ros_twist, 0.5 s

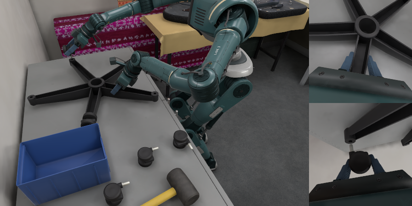R 757 -39 899, 78 16 -60, -21 98 -2, 52. L 513 202 826, 56 -20 -80, -33 -94 0, 41. Base. Camera 409 1008 1436, -6 -75 -66, -100 9 0

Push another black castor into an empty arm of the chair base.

right_twist: {linear: {x: 0.000, y: 0.000, z: -0.039}, angular: {x: 0.00, y: 0.00, z: 0.00}}
right_gripper: {position: 0.042}
left_twist: {linear: {x: 0.000, y: 0.000, z: -0.002}, angular: {x: 0.00, y: 0.00, z: 0.00}}
left_gripper: {position: 0.031}
cmd_vel: {linear: {x: 0.000, y: 0.000}, angular: {z: 0.000}}
